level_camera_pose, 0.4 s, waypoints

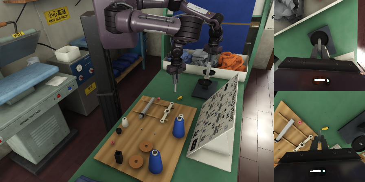R 193 606 949, 1 100 0, 91 -1 42, 11. L 465 581 1122, -4 100 -8, 55 -4 -83, 11. Base. Camera 756, -5 57 82, 100 9 0
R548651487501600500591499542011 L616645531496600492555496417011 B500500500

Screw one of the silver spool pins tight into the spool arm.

R548651487501600500591499541000 L616645531496600494466493406000
